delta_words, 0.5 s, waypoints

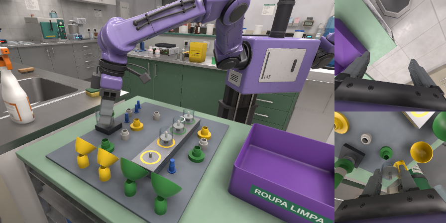R -168 237 445, -23 97 -9, 31 -1 -95, 44. L 593 89 515, 0 100 0, 98 0 20, 94. Base. Camera 371, 2 44 90, 100 -4 0

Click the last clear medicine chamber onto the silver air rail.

R right 123 down 17 near 48 tipaway 0 close 10 L right 0 tipaway 0 B500500500
